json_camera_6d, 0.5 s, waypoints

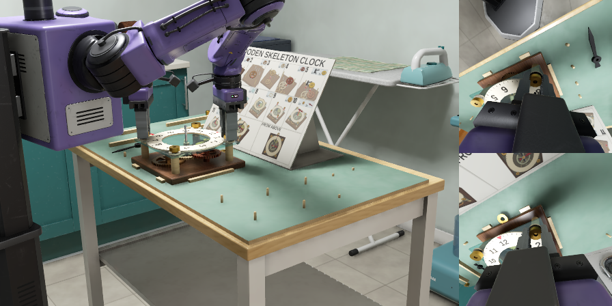R -1 -48 1507, 3 95 30, 35 27 -90, 24. L -225 -55 1546, 2 95 30, 2 -30 95, 24. Base. Camera 501, -2 -95 -30
{"right": {"position": [-0.001, -0.048, 1.507], "rotation": [0.936, -0.131, 0.327, 0.351, 0.272, -0.896], "gripper": 0.024}, "left": {"position": [-0.225, -0.055, 1.546], "rotation": [-1.000, 0.017, 0.023, 0.016, -0.300, 0.954], "gripper": 0.024}, "base": [0.000, 0.000, 0.000]}

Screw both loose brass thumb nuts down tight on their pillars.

{"right": {"position": [-0.001, -0.049, 1.506], "rotation": [0.934, -0.132, 0.332, 0.356, 0.271, -0.894], "gripper": 0.039}, "left": {"position": [-0.225, -0.055, 1.546], "rotation": [-1.000, 0.022, 0.011, 0.004, -0.299, 0.954], "gripper": 0.039}, "base": [0.000, 0.000, -0.001]}
